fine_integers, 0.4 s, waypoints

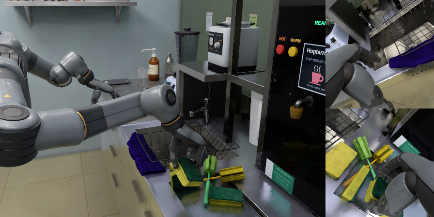R 496 -424 96, -12 0 -99, 98 -18 -12, 41, tips 17 18 123, 26 76 124, 6 75 125, -13 41 61. L 400 20 144, 0 0 -100, -100 0 0, 96, tips 17 13 122, 29 -106 123, 6 -107 125, -18 -107 121. Camera 89 -1052 519, 44 84 -32, 88 -47 0
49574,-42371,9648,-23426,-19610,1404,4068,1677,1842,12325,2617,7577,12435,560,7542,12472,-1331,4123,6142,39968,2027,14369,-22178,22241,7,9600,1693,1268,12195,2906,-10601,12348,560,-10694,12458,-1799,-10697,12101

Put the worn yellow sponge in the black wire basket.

49702,-42307,9857,-23357,-19632,1508,3786,1680,1963,12327,2629,7494,12430,560,7321,12436,-1330,4064,6395,39972,2010,14371,-22215,22218,-5,9600,1693,1268,12195,2906,-10601,12348,560,-10694,12458,-1799,-10697,12101
